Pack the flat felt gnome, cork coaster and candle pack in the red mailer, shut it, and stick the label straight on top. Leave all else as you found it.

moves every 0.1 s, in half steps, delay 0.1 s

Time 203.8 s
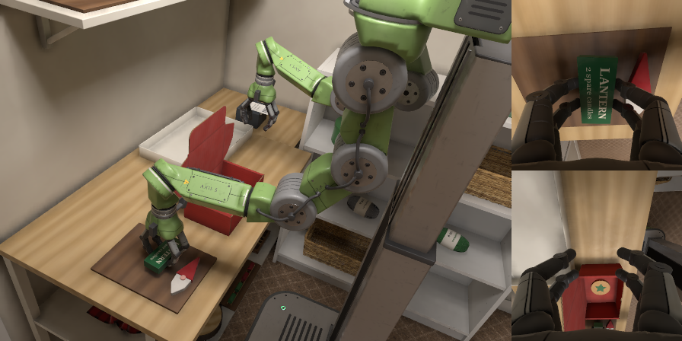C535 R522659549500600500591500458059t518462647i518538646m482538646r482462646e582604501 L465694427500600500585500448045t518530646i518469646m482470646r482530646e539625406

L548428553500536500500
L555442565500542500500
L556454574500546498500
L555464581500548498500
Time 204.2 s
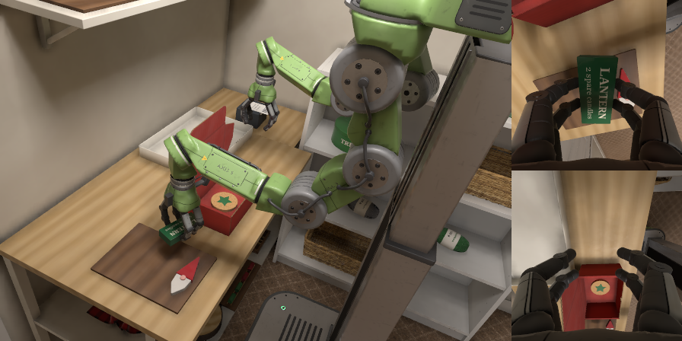C535 R523659549500600500591500458059t518462647i518538646m482538646r482462646e582604501 L475681441499600500567500426045t518530646i518469646m482470646r482530646e545623406

L552478587502550498500
L550490591502550498500
L548496595500550498500
L546500596502548500500
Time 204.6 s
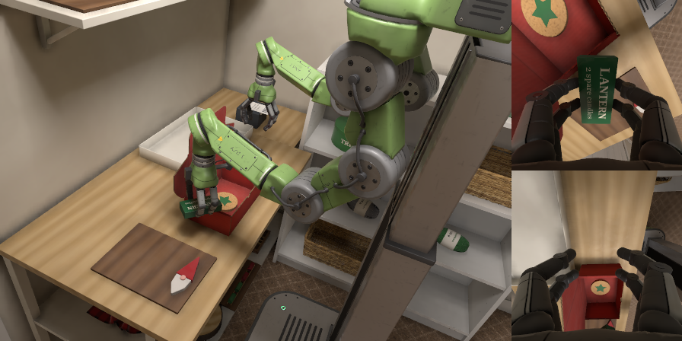C535 R522659549500600500591500458059t518462647i518538646m482538646r482462646e582604501 L487678463499600499531499405045t518530646i518469646m482470646r482530646e544622410

L544504596502546500500
L542508594502546498500
L540508594502544498500
L540508590502540500500
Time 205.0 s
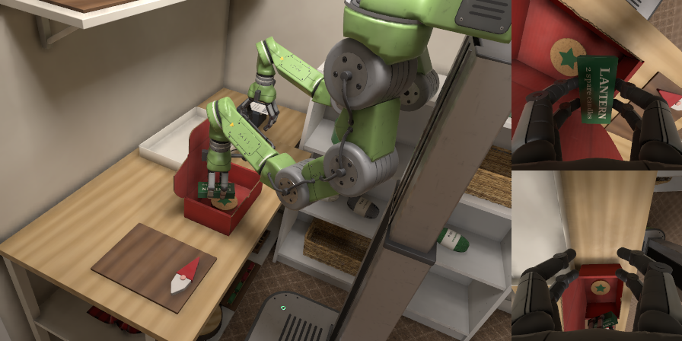C535 R522659549500600500591500458059t518462647i518538646m482538646r482462646e582604501 L496680483500600499498499400045t518530646i518469646m482470646r482530646e541621419

L534508575502532500500
L524508558502524500500
L513504531502512500500
hold
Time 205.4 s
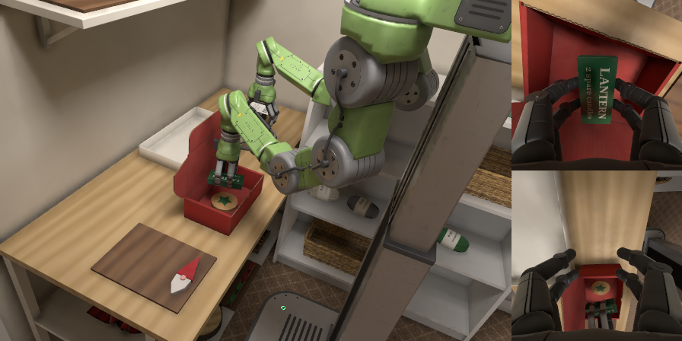C535 R523659549500600500591500458059t518462647i518538646m482538646r482462646e583604501 L500681494500600499484499401045t518530646i518469646m482470646r482530646e539620427

hold
hold
hold
hold
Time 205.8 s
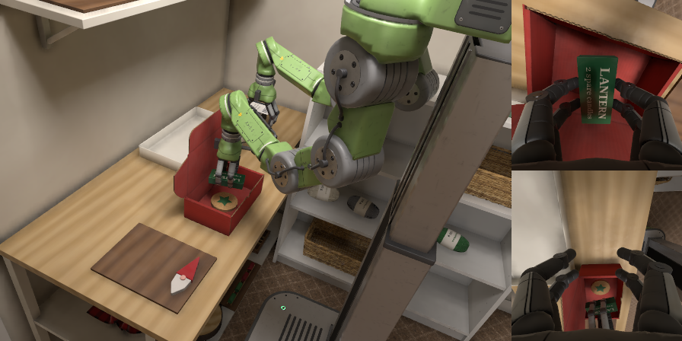C535 R523659549500600500591500458059t518462647i518538646m482538646r482462646e583604501 L500681494500600500484500401045t518530646i518469646m482470646r482530646e539620427

L498524498
L496552498
L498570496
L500572498
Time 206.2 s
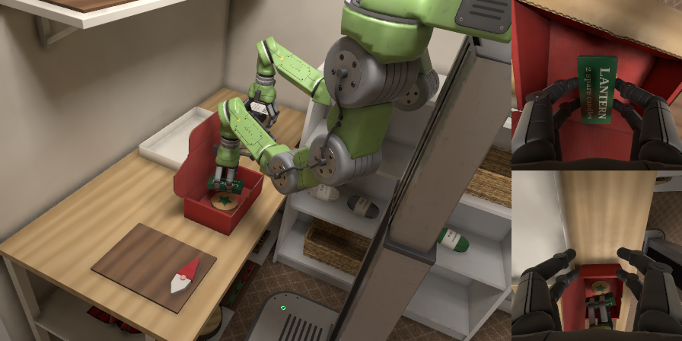C535 R523659549500600500591500458059t518462647i518538646m482538646r482462646e583604501 L499691494500600500484500401045t518530646i518469646m482470646r482530646e538622428

L502560498
L502542498t500494498i500509498m500509498r500491498
L502524498t500498500i500503500m500503500r500497500
Lt500501500i500499500m500499500r500501500
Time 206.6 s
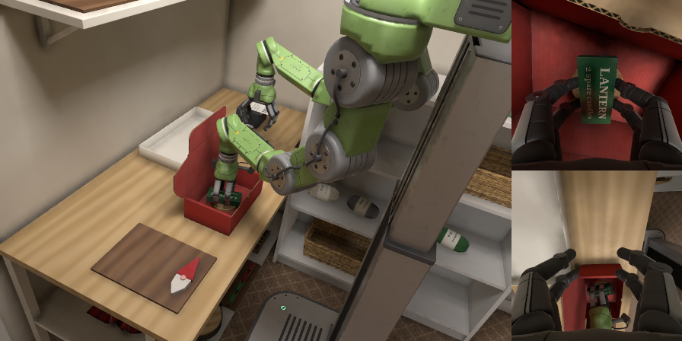C535 R523659549500600500591500458059t518462647i518538646m482538646r482462646e583604501 L499701494500600500484500401045t518531646i518469646m482469646r482531646e538623429

L502500498t500501500i500499500m500499500r500501500
Lt500502500i500498500m500498500r500501500
Lt500502500i500498500m500498500r500502500
L500500498t500505500i500495500m500495500r500505500
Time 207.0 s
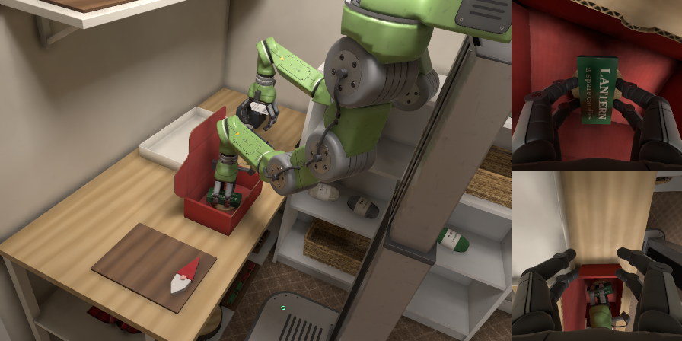C535 R523659549500600500591500458059t518462647i518538646m482538646r482462646e582604501 L499701494500600500484500401050t518533646i518467646m482467646r482533646e538623428

Lt500504500i500496500
hold
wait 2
L500498498
hold
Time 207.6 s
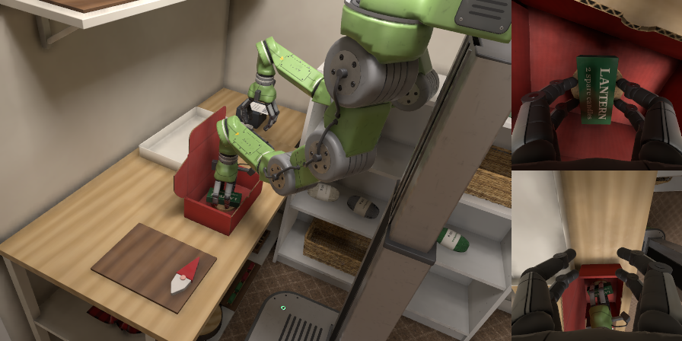C535 R523659549500600500591500458059t518462647i518538646m482538646r482462646e583604501 L499701494500600500484500401057t518537646i518463646m482463646r482537646e538623428

hold
L502498498
L502484498
L502458498
L499432490500506500500m500501500r500499500
L497416476500514500500
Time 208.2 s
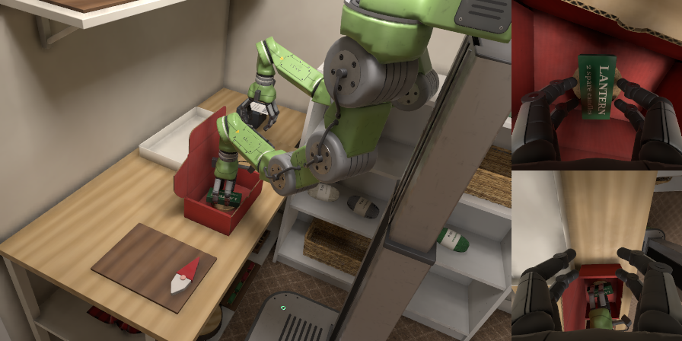C535 R522659549500600500591500458059t518462647i518538646m482538646r482462646e583604501 L499695494500600500484500401058t518537646i518463646m482463646r482537646e539622427

L493416454500526500500
L486432429500542498500
L480456412498554498500
L478480404498562500500
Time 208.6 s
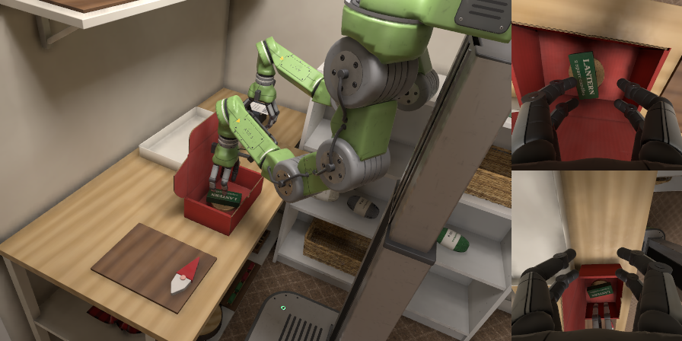C535 R523659549500600500591500458059t518462647i518538646m482538646r482462646e582604501 L497679482500600501461501408058t518537646i518463646m482464646r482537646e542622417

L475494402498564500500
L475500402498564500500
L476502404498564500500
L478504404498564500500
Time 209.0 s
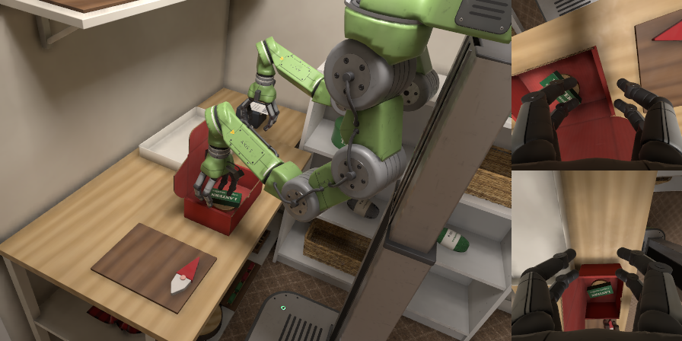C535 R522659549500600500591500458059t518462647i518538646m482538646r482462646e582604501 L492678462500600501423501436058t518537646i518463646m482464646r482537646e548624407

L477508402498564500500
L475512400498564500500
L475516400498564500500
L473520400498562502500
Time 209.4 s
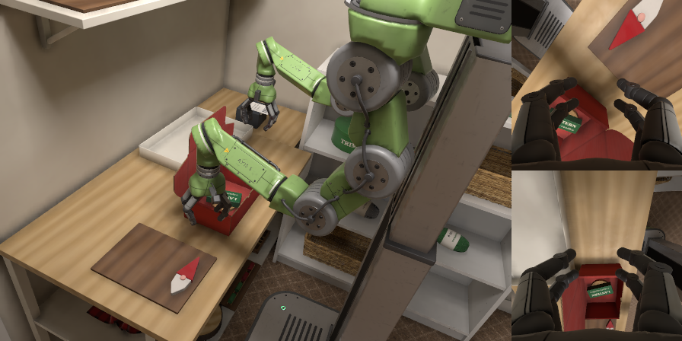C535 R523659549500600500591500458059t518462647i518538646m482538646r482462646e582604501 L486680441501600501402501479058t518537646i518463646m482464646r482537646e553626402

L473524400498560502500
L473528402498560502500
L477526412498554500500
L482520427498544500500
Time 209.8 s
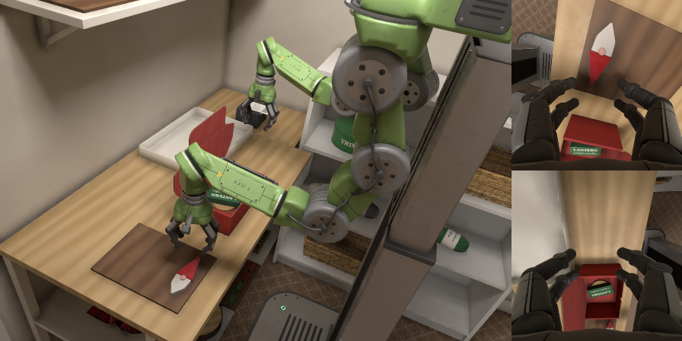C535 R522659549500600500591500458059t518462647i518538646m482538646r482462646e582604501 L481685420501600501403501524058t518537646i518463646m482464646r482537646e555628402

L489512451498528502500
L496506478498512502500
hold
hold
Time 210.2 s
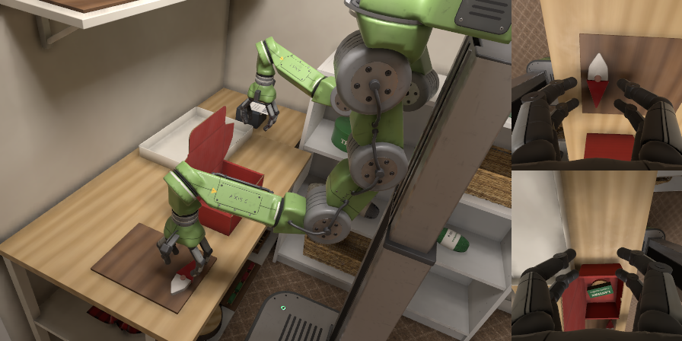C535 R522659549500600500591500458059t518462647i518538646m482538646r482462646e582604501 L478688412500600500408500540058t518537646i518463646m482464646r482537646e554629402

hold
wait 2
L502500500
hold
L502500500
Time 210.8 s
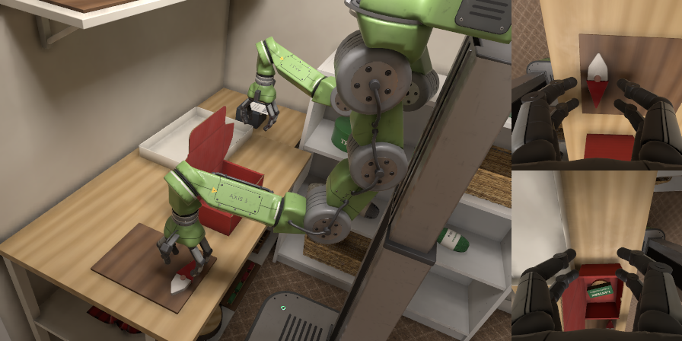C535 R522659549500600500591500458059t518462647i518538646m482538646r482462646e582604501 L478688412500600500408500540058t518537646i518463646m482464646r482537646e555629402

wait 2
L498518498502504500500
L498540496502506500500
L498554496500504500500
L500556498t500498500i500502500m500503500r500497500
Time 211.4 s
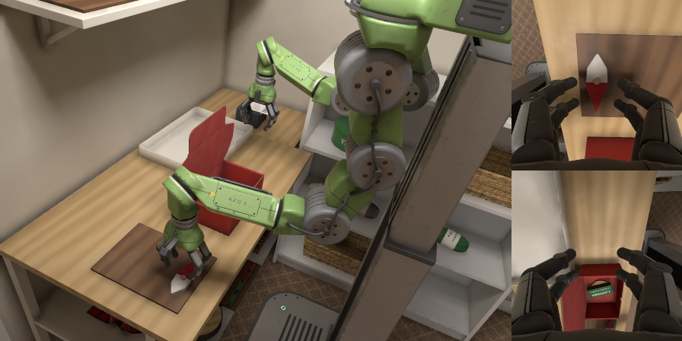C535 R522659549500600500591500458059t518462647i518538646m482538646r482462646e582604501 L478695411501600500410501543058t518537646i518463646m482464646r482537646e554630402

L502548498500502502500t500492500i500508500m500508500r500492500
L502536498t500488500i500512500m500512500r500488500
L502520500t500488500i500512500m500512500r500488500
L502506500t501500500i500501500m500501500r500499500
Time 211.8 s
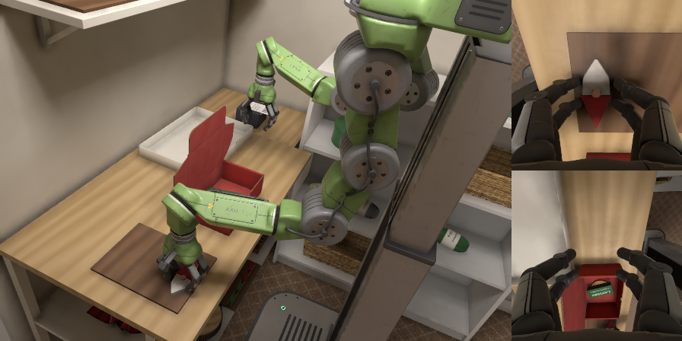C535 R522659549500600500591500458059t518462647i518538646m482538646r482462646e582604501 L477703411500600500410500543040t518528646i518472646m482471647r482529647e553631402

Lt500500499i500504499m500506498r500495498
Lt500495498i500509497m500512497r500490497
Lt500493498i500511497m500513497r500487497
hold
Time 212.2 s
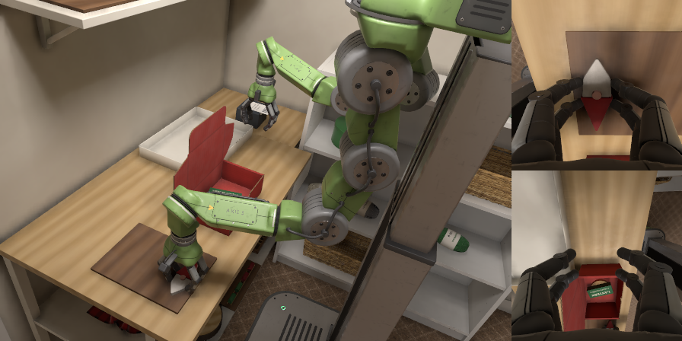C535 R522659549500600500591500458059t518462647i518538646m482538646r482462646e582604501 L478704411500600500410500543037t519526646i518473646m482472646r482528646e553631402

L502496500m500512497
L502472502
L503444508
L511428531500498500500
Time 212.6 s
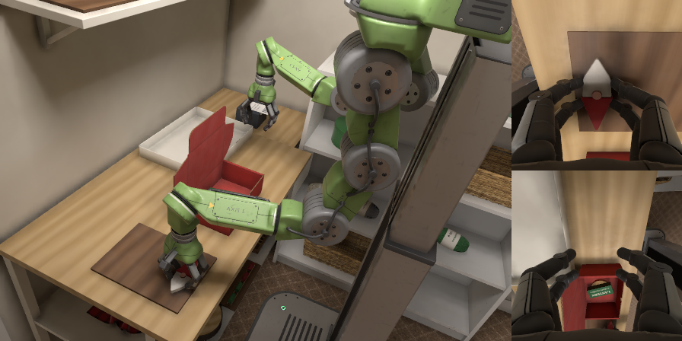C535 R522659549500600500591500458059t518462647i518538646m482538646r482462646e582604501 L478698412500600500410500543037t519526646i518473646m482472646r482528646e554630402

L518424558
L525434580500496498500
L526446592
L527456600502496498500
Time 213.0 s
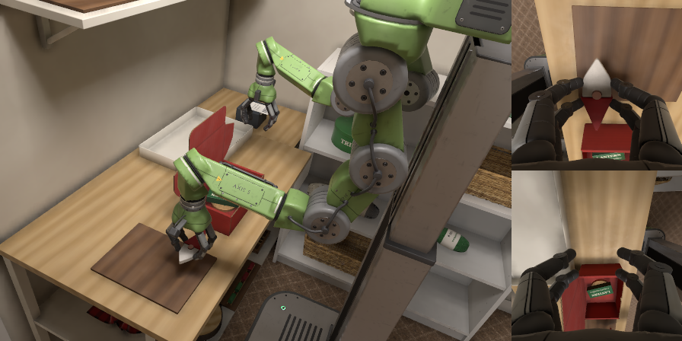C535 R523659549500600500591500458059t518462647i518538646m482538646r482462646e582604501 L483683430500600500409500541037t519526646i518473646m482472646r482528646e554628402

L527464602502496500500
L527476604502496500500
L526484608502496498500
L526492610502496498500
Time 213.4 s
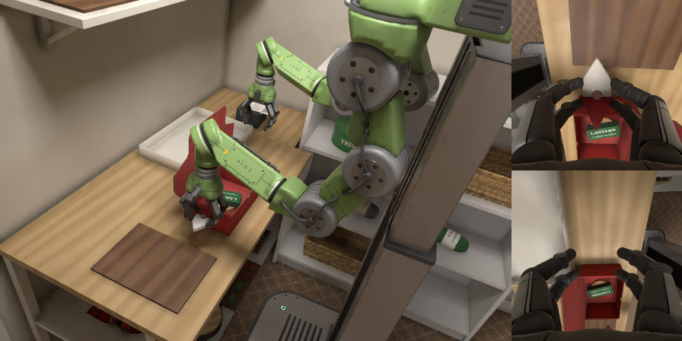C535 R522659549500600500591500458059t518462647i518538646m482538646r482462646e582604501 L487678450500600500408500538037t519526646i518473646m482472646r482528646e549626405

L526500610502496500500
L528504610502496500500
L530506607502496500500
L533508605502496500500
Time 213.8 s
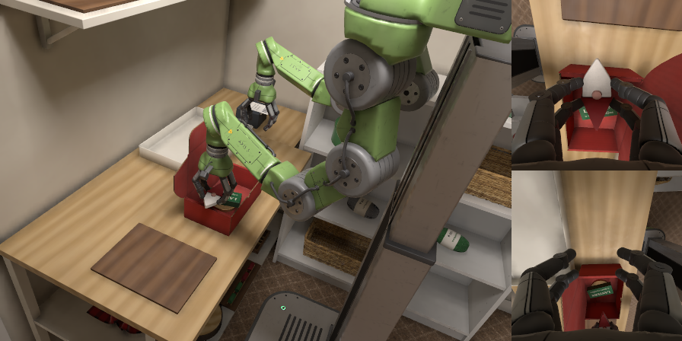C535 R522659549500600500591500458059t518462647i518538646m482538646r482462646e582604501 L493679474500600500407500536037t519526646i518473646m482472646r482528646e542624415

L535510601502496500500
L531510585502496500500
L525508564
L516504535
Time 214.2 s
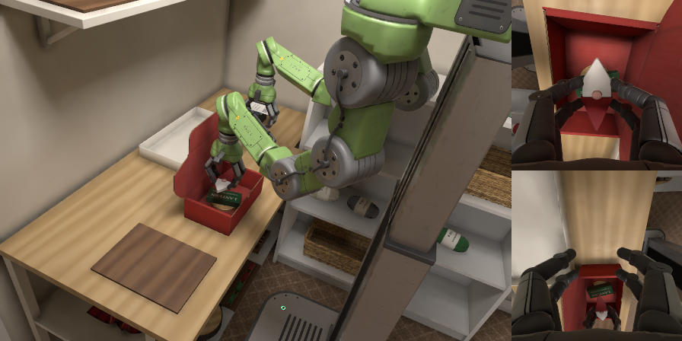C535 R523659549500600500591500458059t518462647i518538646m482538646r482462646e583604501 L499681492500600499406500533037t519526646i518473646m482472646r482528646e539622426

hold
hold
L500498498
L500502498
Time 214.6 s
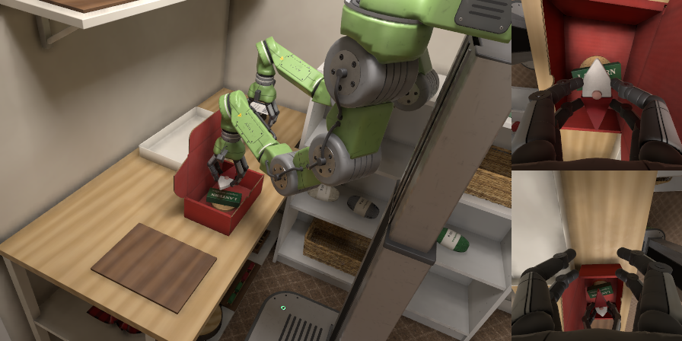C535 R523659549500600500591500458059t518462647i518538646m482538646r482462646e583604501 L500681494500600500406500533037t519526646i518473646m482472646r482528646e539622427

L499518490
L498536482
L501548486
L501552494
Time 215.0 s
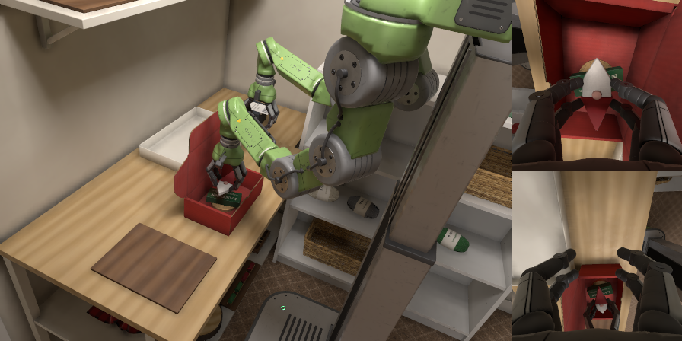C535 R523659549500600500591500458059t518462647i518538646m482538646r482462646e583604501 L499688492500600500406500533037t519526646i518473646m482472646r482528646e539623425

L502546498
L502534498t500496499i500507499m500509498r500490498
L502518498t500499500i500502500m500503500r500497500
Lt500501500i500499500m500499500r500501500
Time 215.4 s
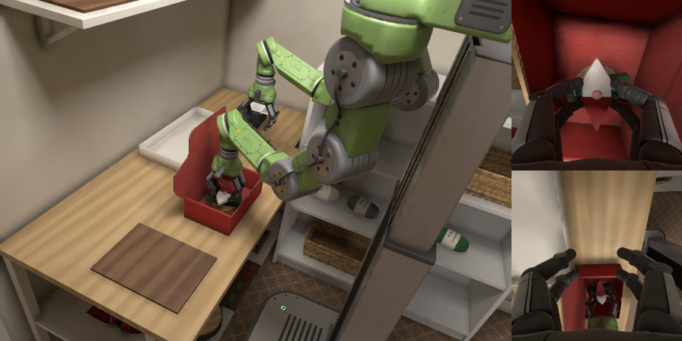C535 R522659549500600500591500458059t518462647i518538646m482538646r482462646e583604501 L499696492500600500406500533038t519527646i518473646m482472646r482528646e539624426

L502502498t500501500i500499500m500499500r500501500
Lt500502500i500498500m500498500r500502500
Lt500502500i500498500m500498500r500502500
Lt500504500i500496500m500496500r500504500
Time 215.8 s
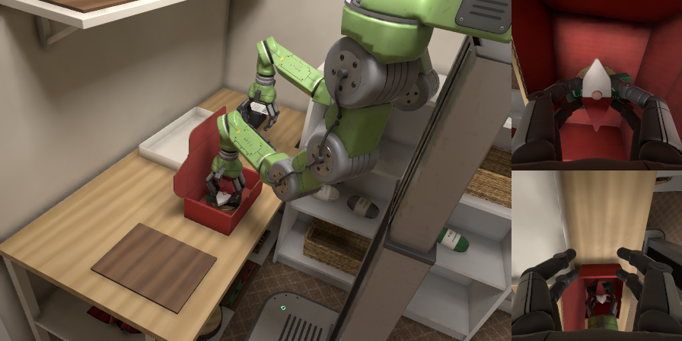C535 R523659549500600500591500458059t518462647i518538646m482538646r482462646e582604501 L499696492500600500406500533043t519529646i518470646m482470646r482531646e539624426

Lm500495500
Lm500495500r500504500
R491494493498500500500t500506500i500494500m500494500r500506500 L500486496
R472488485496498502500t500511500i500489500m500489500r500511500 L500460496
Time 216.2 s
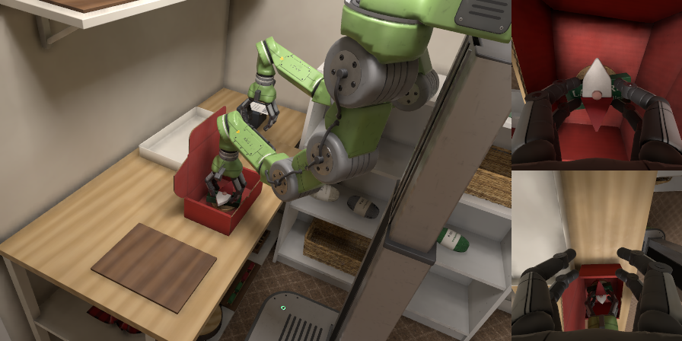C535 R522659549500600499591500458057t518464647i518537647m482537647r482463647e582604501 L499695491500600500406500534048t519532646i518468646m482466646r482534646e539624425

R451478477494498503500t500512500i500488500m500488500r500512500 L495434488502500498500t500495500i500505500m500505500r500495500
R437468471490498503500t500512500i500488500m500488500r500512500 L487420473504502498500t500490500i500511500m500511500r500489500e502496482
R433456473488498505500t500502500i500498500m500498500r500502500 L479416456506502497500t500489500i500511500m500511500r500488500e501500474
R436448481485498508500t500509497i500487496m500487496r500513496 L472420441506504495500t500494500i500509500m500511500r500488500
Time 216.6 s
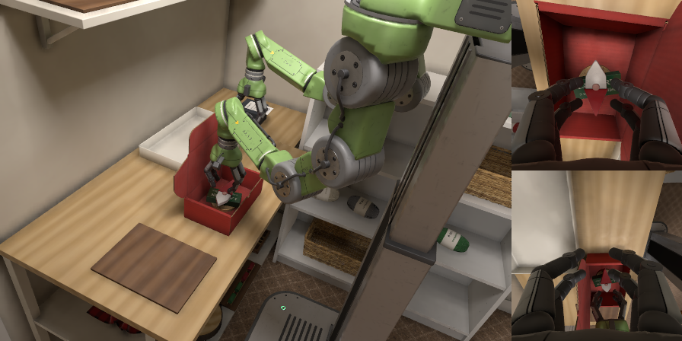C535 R509653544498600493592499460031t518477647i518524647m482524647r482476647e574601505 L497680487501600503406500534031t519523646i518476646m482474646r482526646e540624421

R446456480483498510500t500503500i500498500m500498500r500502500 L467426433506504495500t500496500i500504500m500504500r500496500
R461478472481500510500t500503501i500497501m500497501r500503501 L466428431508506495500i500503500m500504500r500496500
R477496472485500508500t500504499i500494499m500494499r500506499 L466428431508506497500i500502499r500497499
R491498487492500505500t500516493i500476490m500476490r500524490 L466428431508504497500t500495499i500508498m500508498r500491498
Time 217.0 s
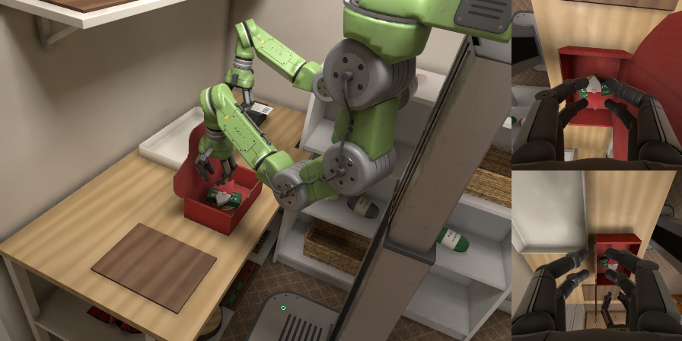C535 R499647538492598481592500461020t518482646i518519646m482519646r482481646e568599509 L489664472504599509408500538022t519519646i518481646m482480646r482519646e541622414

Rt500502499i500497499m500497499r500503499 L465428431508504495500t500501500i500500501m500500501r500500501
Rt500494503i500507503m500507503r500493503 L459430434508506495500t500498499i500504499m500504499r500496499
R502500498 L443440456508504495500t500501501i500497501m500498501r500503501
L424460488510502495500
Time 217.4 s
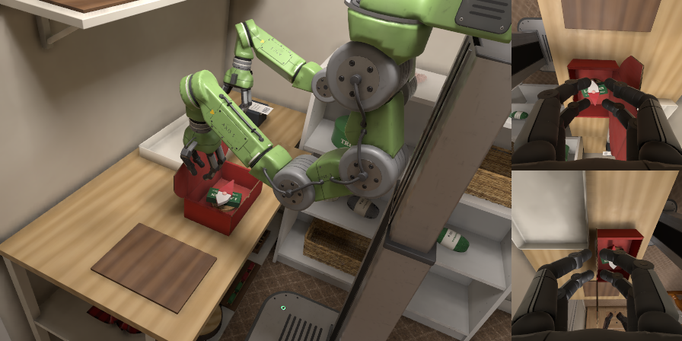C535 R499647538491598480592500461018t518482647i518517646m482517646r482483646e568599509 L478648460508598517409500541018t519518646i518484646m482483646r482516646e537615412

L423478512508502497500
L436494523506502497500
L460502522504500500500
L485500510
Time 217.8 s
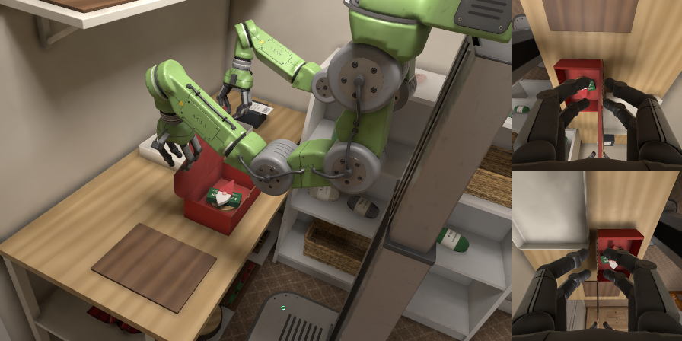C535 R499648538491598480592500461020t518482647i518518646m482518646r482482646e568599509 L466647464510597520409501542020t519518647i518482646m482481647r482518646e525612417

hold
hold
hold
R502516496 L504516504
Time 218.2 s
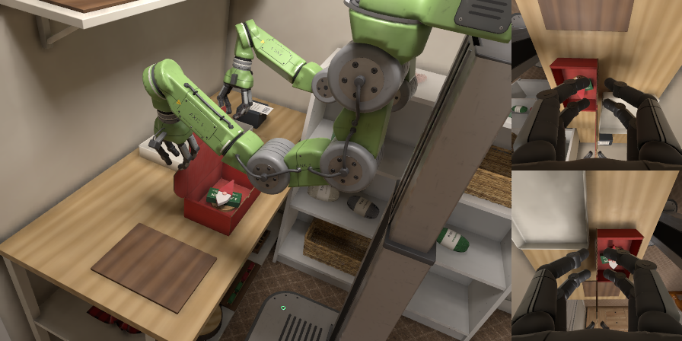C535 R499647538491598480592500461020t518482647i518518646m482518646r482482646e568599509 L466647464509597521409500542020t519518647i518482646m482481647r482518646e525612417

R501532494 L505532508
R499540490 L507542507
R499540490t500503500i500498501m500498501r500502501 L507542507t500497500i500502500m500503500r500498500
R499538490t500505500i500496501m500496501r500504501 L507538505t500495500i500504500m500505500r500495500
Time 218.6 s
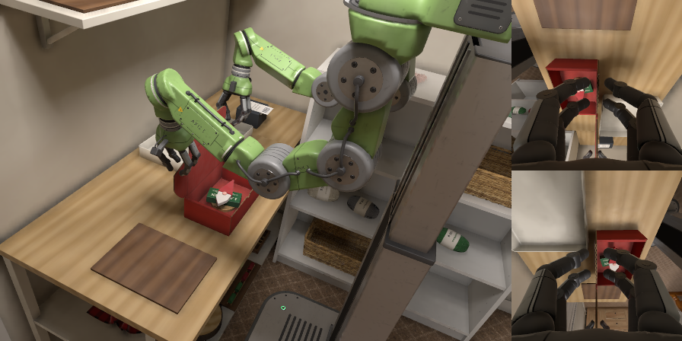C535 R499655536491598480592500461019t518482647i518518646m482518646r482482646e569603508 L467656466510597521409500542019t519518647i518482646m482482647r482518646e526616417

R499532490t500505500i500495500m500495500r500505500 L507532505t500495500
R499520494t500505500i500494500m500494500r500506500 L504518504t500495500i500504500m500505500r500495500
Rt500505500i500494500m500494500r500506500 L502506500t500495500i500504500m500505500r500495500
Rt500505500i500494500m500494500r500506500 L502500498t500495500i500504500m500505500r500495500
